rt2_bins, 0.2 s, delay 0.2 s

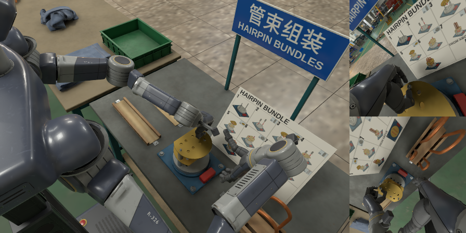R 453 -310 303, -1 95 -30, -7 -30 -95, 96, tips 15 -36 106, 21 130 107, 4 131 108, -12 130 105, -30 124 85. L 542 -148 154, 0 0 -100, -98 -20 0, 10, tips 17 -30 106, 18 -64 108, 7 -44 74, -10 -40 66, -21 -39 59. Base. Camera 71 -527 942, 42 50 -76, 77 -63 1

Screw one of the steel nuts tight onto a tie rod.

0 128 127 128 128 128 128 0 128 128 128 128 128 128 128 128 128 128 128 128 128 128 128 128 127 127 128 128 169 230 128 128 128 128 128 128 128 128 128 128 128 128 128 128 128 128 128 128
